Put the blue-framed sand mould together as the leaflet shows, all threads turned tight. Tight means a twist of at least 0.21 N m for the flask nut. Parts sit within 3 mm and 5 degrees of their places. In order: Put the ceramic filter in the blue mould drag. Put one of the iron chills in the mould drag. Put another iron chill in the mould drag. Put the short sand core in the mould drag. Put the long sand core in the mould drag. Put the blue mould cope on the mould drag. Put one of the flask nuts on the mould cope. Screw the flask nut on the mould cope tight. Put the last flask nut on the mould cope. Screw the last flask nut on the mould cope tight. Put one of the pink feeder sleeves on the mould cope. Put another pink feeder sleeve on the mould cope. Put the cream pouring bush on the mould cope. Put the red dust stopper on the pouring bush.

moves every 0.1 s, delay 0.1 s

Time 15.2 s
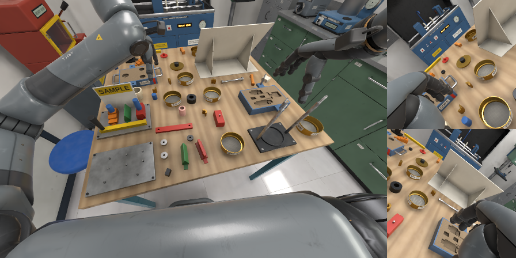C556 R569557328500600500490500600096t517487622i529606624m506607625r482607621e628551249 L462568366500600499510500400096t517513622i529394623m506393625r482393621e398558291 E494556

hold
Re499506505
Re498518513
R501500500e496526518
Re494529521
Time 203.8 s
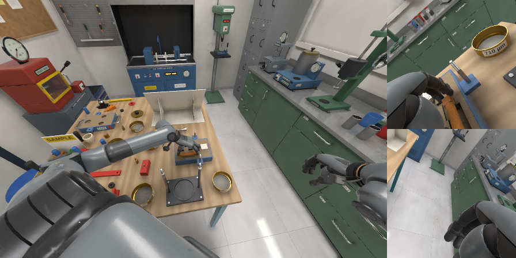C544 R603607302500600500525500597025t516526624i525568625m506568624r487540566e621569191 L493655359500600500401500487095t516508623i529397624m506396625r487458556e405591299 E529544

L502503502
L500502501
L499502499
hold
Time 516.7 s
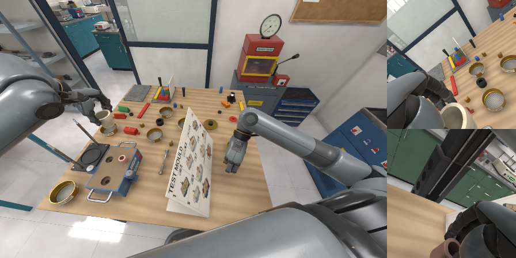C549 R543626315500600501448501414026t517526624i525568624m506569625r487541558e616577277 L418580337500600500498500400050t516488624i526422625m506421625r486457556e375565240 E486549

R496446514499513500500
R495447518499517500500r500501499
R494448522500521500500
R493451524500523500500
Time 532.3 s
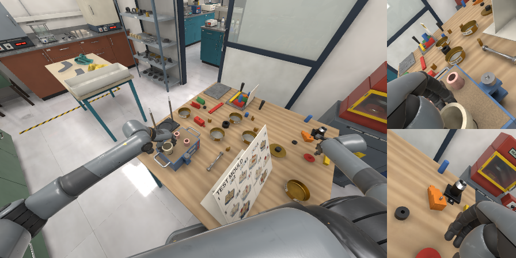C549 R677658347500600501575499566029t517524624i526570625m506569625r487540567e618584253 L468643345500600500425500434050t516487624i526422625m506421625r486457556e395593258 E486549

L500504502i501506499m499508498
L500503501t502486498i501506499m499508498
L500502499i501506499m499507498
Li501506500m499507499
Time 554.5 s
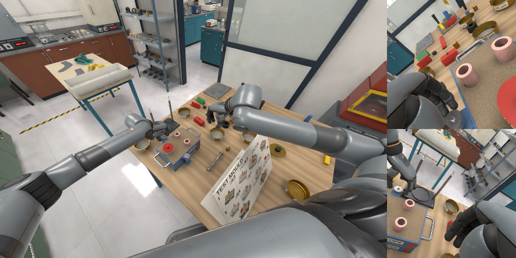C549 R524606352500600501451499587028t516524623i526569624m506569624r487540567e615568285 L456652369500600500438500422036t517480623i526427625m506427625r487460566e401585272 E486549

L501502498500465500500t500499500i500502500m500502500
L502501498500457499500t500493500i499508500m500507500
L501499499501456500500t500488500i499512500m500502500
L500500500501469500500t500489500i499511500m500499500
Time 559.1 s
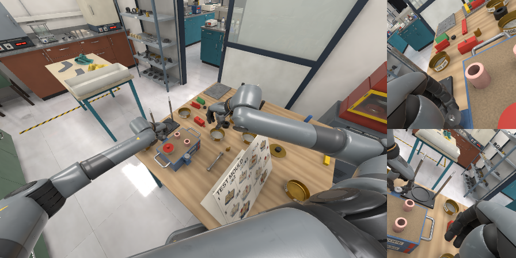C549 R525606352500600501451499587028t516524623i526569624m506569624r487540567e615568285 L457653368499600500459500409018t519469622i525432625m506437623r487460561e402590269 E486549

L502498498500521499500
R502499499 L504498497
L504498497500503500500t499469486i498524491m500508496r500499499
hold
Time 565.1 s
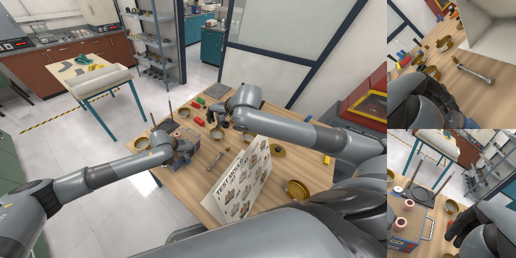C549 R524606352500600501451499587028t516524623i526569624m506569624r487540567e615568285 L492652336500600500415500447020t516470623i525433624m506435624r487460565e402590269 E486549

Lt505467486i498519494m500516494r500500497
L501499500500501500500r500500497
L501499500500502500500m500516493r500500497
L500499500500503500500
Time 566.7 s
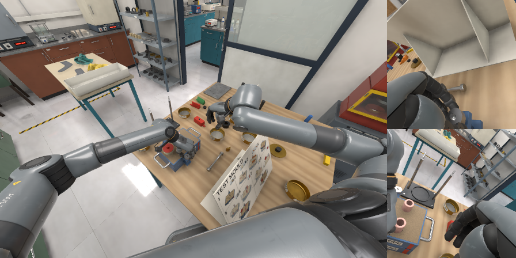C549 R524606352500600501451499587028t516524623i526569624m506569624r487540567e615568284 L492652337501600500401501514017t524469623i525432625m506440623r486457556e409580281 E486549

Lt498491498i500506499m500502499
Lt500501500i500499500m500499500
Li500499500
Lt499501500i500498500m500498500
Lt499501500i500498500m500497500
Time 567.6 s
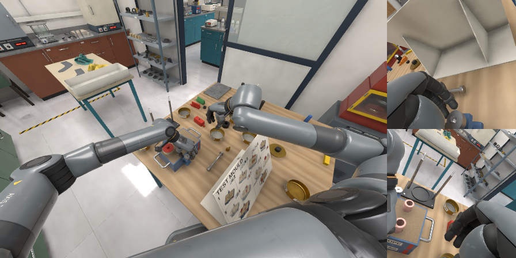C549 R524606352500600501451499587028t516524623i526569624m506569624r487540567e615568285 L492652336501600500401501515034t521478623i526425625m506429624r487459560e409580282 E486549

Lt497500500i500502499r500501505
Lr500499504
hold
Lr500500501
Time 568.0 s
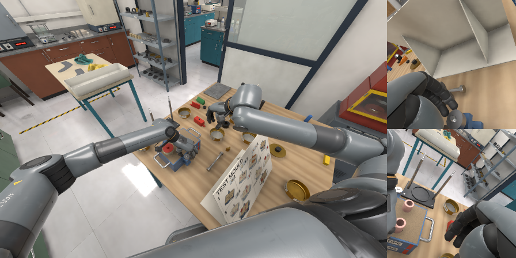C549 R524606352500600501451499587028t516524623i526569624m506569624r487540567e615568285 L492652337500600500401500515036t517479623i526427624m506427625r487460566e408580282 E486549

hold
L500499500
L500490500
L500478500
L500465500
L500455499e490479503
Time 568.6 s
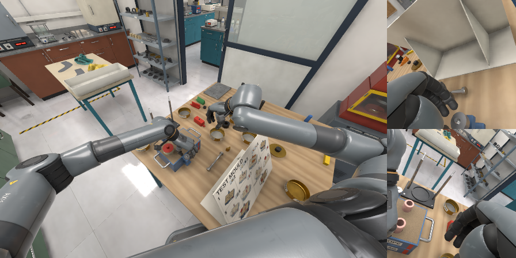C549 R524606352500600501451499587028t516524623i526569624m506569624r487540567e615568285 L492645336500600500401500514036t517479623i526427624m506427625r487460566e406577282 E486549

L500449499e490475504
L498446499500499500500e489474502
L492448498499494500500
L483451497499489500500
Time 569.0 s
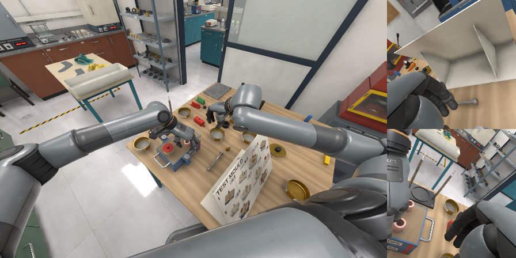C549 R524606352500600501451499587028t516524623i526569624m506569624r487540567e615568285 L491623336500600501401500513036t517479623i526427624m506427625r487460566e400566282 E486549

L472460496500482500500
L463470494500475500500
L458482493499472500500
L457491493499472499500
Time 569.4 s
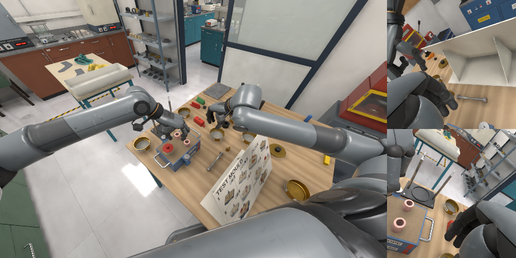C549 R524606352500600501451499587028t516524623i526569624m506569624r487540567e615568285 L480609335500600501401500487036t517479623i526427624m506427625r487460566e390560274 E486549

L458497494500472499500
L458500494500471500500e478485459
L459501494499471500500
L459500493499471500500
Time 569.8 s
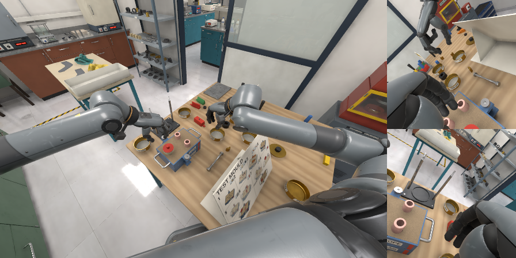C549 R524606352500600501451499587028t516524623i526569624m506569624r487540567e615568285 L460606332500600501419501442036t517479623i526427624m506427625r487460566e376552251 E486549

L458500493500471500500
L457500494500472500500
L458500494500472500500
L459501494499471500500
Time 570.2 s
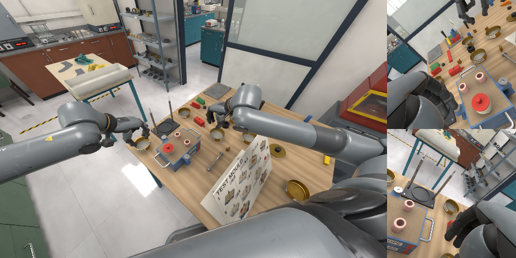C549 R524606352500600501451499587028t516524623i526569624m506569624r487540567e615568285 L441606329501600501451501413036t517479623i526427624m506427625r487460566e373547236 E486549

L461501494499472500500
L463500495500474500500
L470500496500480500500
L479500497500486501500
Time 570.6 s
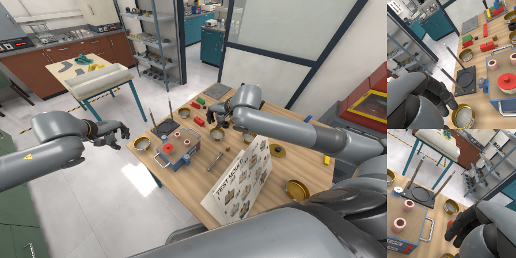C549 R524606352500600501451499587028t516524623i526569624m506569624r487540567e615568285 L424606327501600501489501401036t517479623i526427624m506427625r487460566e372542226 E486549

L489500499500492501500
hold
hold
hold
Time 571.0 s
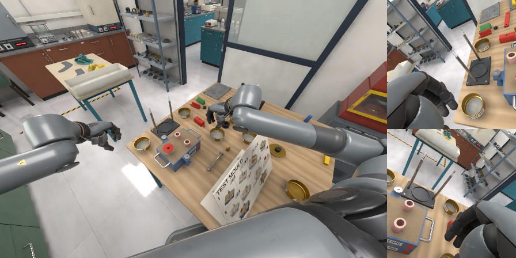C549 R524606352500600501451499587028t516524623i526569624m506569624r487540567e615568285 L420607326500600501499501400036t517479623i526427624m506427625r487460566e373541225 E486549

hold
hold
hold
hold
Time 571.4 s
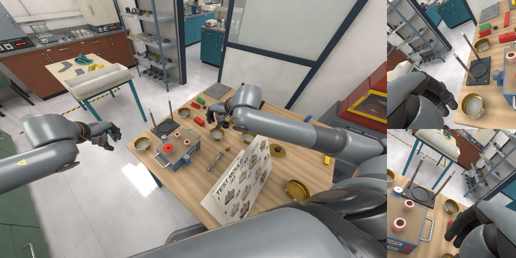C549 R524606352500600501451499587028t516524623i526569624m506569624r487540567e615568285 L420607327500600500499500400036t517479623i526427624m506427625r487460566e373541225 E486549

hold
hold
hold
hold
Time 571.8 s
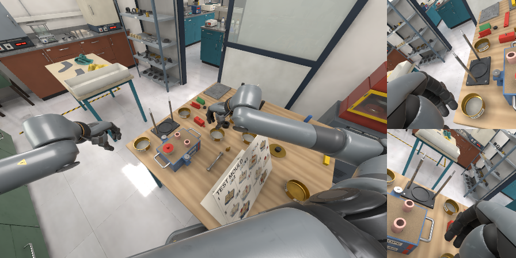C549 R524606352500600501451499587028t516524623i526569624m506569624r487540567e615568285 L420607327500600500499500400036t517479623i526427624m506427625r487460566e372541225 E486549

done
